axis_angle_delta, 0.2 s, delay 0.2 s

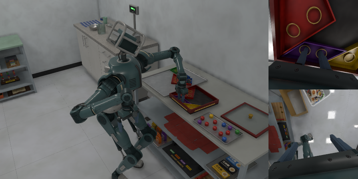R 298 -405 217, 0 -1 -100, -32 -95 1, 110. L 384 252 25, 0 1 -100, 84 -55 0, 36. Base. Camera 900 -1314 1118, -44 73 -52, 87 49 -5

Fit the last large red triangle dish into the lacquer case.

left position: 0.0 0.1 2.2; rotation: 0.35 0.94 0.00 0.1
base: 0.0 0.0 0.0
